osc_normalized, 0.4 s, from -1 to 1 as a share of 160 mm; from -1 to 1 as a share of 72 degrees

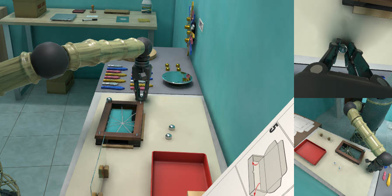R 835 229 40, 1 0 -100, -98 18 -1, 22. Base. Camera 866 -1093 694, 0 89 -45, 100 2 3

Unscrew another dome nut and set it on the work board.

[0.000, -0.003, -0.022, 0.002, 0.004, -0.002, 0.42, 0.000, 0.000, 0.000]
